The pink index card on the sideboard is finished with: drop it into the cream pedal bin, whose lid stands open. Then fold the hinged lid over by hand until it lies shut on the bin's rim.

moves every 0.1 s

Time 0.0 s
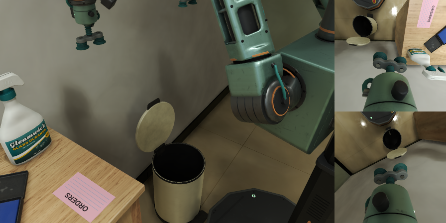C538 R517575495500600500425500434040e591523474 L450575411500600500425500433040e523516410

hold
L500502496500502500500
L500505490500504500500
L499512479500508500500e500501502
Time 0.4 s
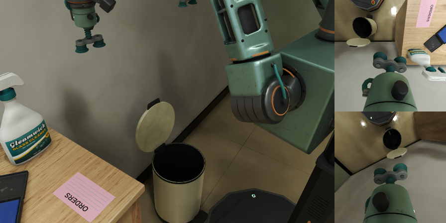C538 R517575495500600500425500434040e591523474 L450577409500600500423500436040e523516411

L497519468500513500500e496504504
L497524460500516500500
L496527457500517500500
L496529457500518500500
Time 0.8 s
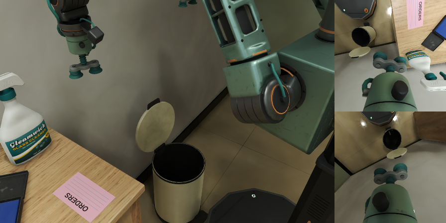C538 R517575495500600500425500434040e591523474 L449587392500600501410501456040e518519413

L497530458499519501500
L497530459499518501500
L497531460499518500500
L497534461499518500500
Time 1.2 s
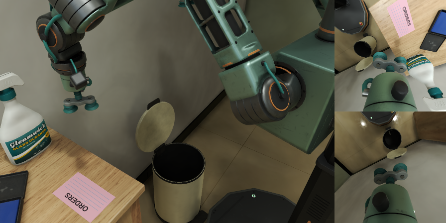C538 R517575495500600500425500434040e591523474 L448601374500600500402500481040e507525414

L497536463500518500500
L497538465500518500500
L498539467499519500500
L498541470499518501500e467527493
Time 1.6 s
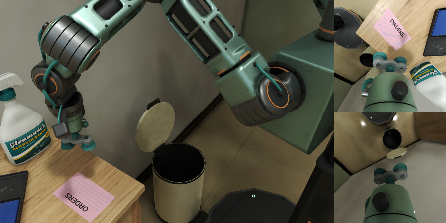C538 R517575495500600500425500434040e591523474 L447617360501600500400501508040e494534410

L498544473500518501500e467530491
L498545479500518500500
L499546485500517500500
L500538491500514501500
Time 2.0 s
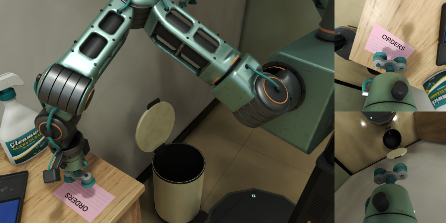C538 R517575495500600500425500434040e591523474 L447637351501600501406500533040e481546405

L501526497500510501500
L501513500499505501500
L501505500
L500501500500500500500
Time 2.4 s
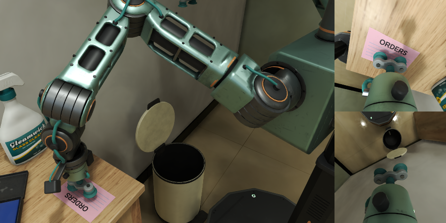C538 R517575495500600500425500434040e591523474 L447642351500600500408500539040e478552405

hold
hold
L501502500
L501507499
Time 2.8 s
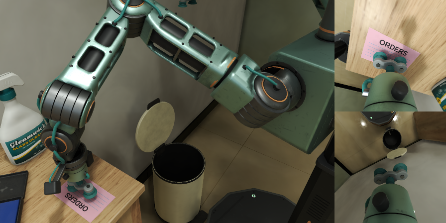C538 R517575495500600500425500434040e591523474 L447643351500600500408500539040e478552405

L501511499
L501513500
L500512500
L500509500
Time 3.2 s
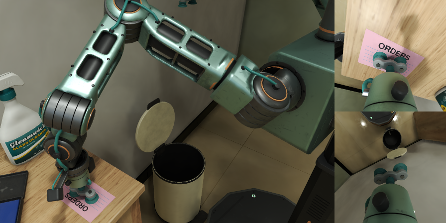C538 R517575495500600500425500434040e591523474 L447648350500600500408500539040e476555404

L500506500
hold
hold
L500501500500500500460
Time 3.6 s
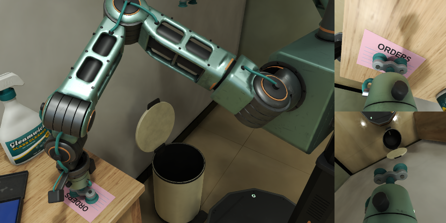C538 R517575495500600500425500434040e591523474 L447649350500600500408500539040e475556404

hold
hold
hold
hold
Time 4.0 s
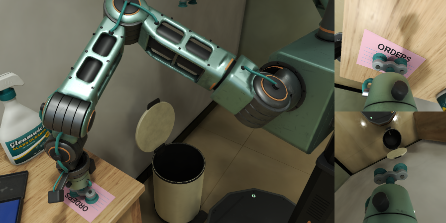C538 R517575495500600500425500434040e591523474 L447649350500600500408500539000e475556404

hold
hold
hold
hold
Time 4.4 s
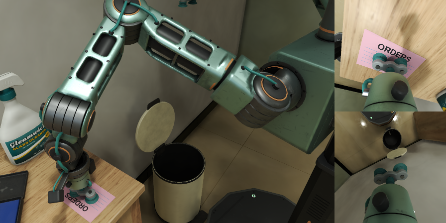C538 R517575495500600500425500434040e591523474 L447649350500600500408500539000e475556404

Le504487492
Le508473482
Le510469477
Le511471474
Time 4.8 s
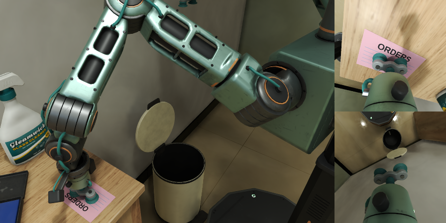C538 R517575495500600500425500434040e591523474 L447649351500600500408500539000e478547398

Le511473472
L500500500e511475470
L500496501e511480478
R500500500 L501490502e511486493
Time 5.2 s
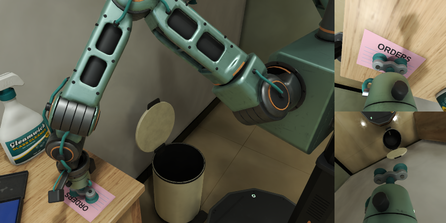C538 R517575495500600500425500434040e591523474 L447648351500600501408500539000e483537387

L506482511e515485508
L512477525500499500500
L518478537501497500500
L523483544503493501500
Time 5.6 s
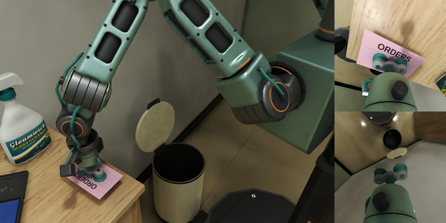C538 R517575495500600500425500434040e591523474 L453639362499600501407499536000e491529393

L525490548505491501500
L526495550505490500500
L526499550505490500500
L525502551505490500500
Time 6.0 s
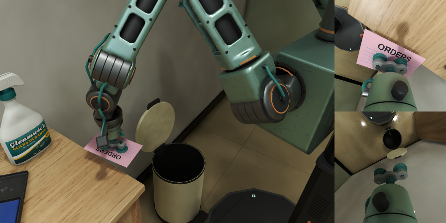C538 R517575495500600500425500434040e591523474 L463638384497600508403495522000e503523403

L525505550505490500500
L526507549505490501500
L526510549505490501500
L526512548505491501500
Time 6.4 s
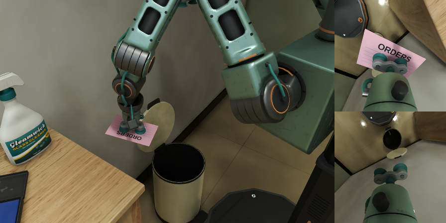C538 R517575495500600500425500434040e591523474 L474641405494599513400493507000e512522413

L526514549505491500500
L525516547505490500500
L524518546505490501500
L525521546505490501500e514514528
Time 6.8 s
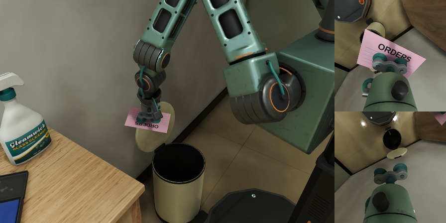C538 R517575495500600500425500434040e591523474 L484648426490598519401492492000e519526426

L524523545505490501500e506511518
L523525544505490501500e498510511
L523528543505490501500e493514511
L522530542505491500500e492519516
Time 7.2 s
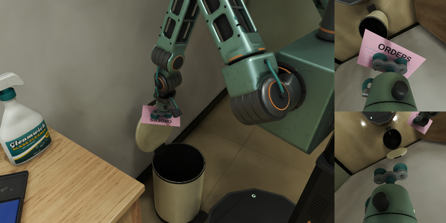C538 R517575495500600500425500434040e591523474 L493660444486596523403491477000e520532433

L521532540505491501500e492525520
L521535539504490501500e489530521
L520537537505490501500e489535523
L519540535505490501500e487541522
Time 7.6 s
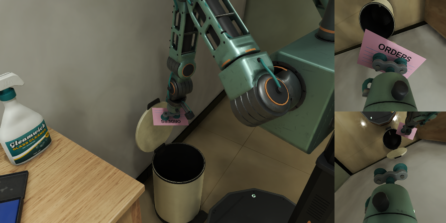C538 R517575495500600500425500434040e591523474 L502675461481594528407492463000e515544442

L518543532505490501500e485547521
L515544530505490501500e485550519
L514546528505490501500e490554519
L513548525504490501500e492558516
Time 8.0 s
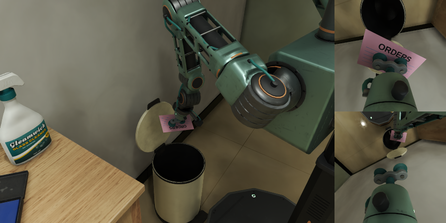C538 R517575495500600500425500434040e591523475 L508694474475592530414494449000e510566450

L511550522504491501500e495560513
L509551520505491501500e499560510
L508553517505490501500e499563505
L507554515505490501500e503564502
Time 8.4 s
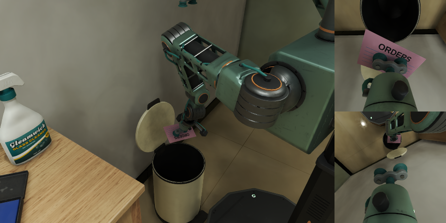C538 R517575495500600500425500434040e591523474 L512716483469590532423496437000e508592454

L505554513505491501500e509561500
L504555511504491501500e513561497
L502556509504492501500e508563488
L500557508503493501500e511563484
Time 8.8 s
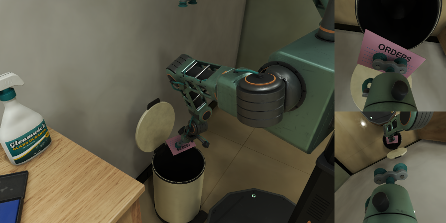C538 R517575495500600500425500434040e591523474 L513739487464587533432499427000e512618452

L498554505502496501500
L499550504
L500538503501501500500
L499526502
